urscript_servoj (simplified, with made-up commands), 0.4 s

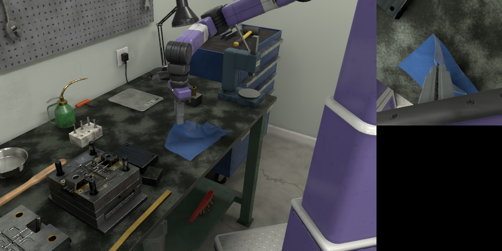R joints -41 64 -100 104 -118 88 47, 273 461 109, 0 0 -100, 98 18 0, 2. Torso joints 608. Camera -808 672 734, 84 -19 -51, -22 -98 1
servoj([-0.7235, 1.1140, -1.7404, 1.8089, -2.0530, 1.5313, 0.8288])
rq_move(250)
set_torso([0.608])

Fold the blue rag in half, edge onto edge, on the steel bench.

servoj([-0.8273, 0.9943, -1.7366, 1.7661, -2.1627, 1.5371, 1.1005])
rq_move(255)
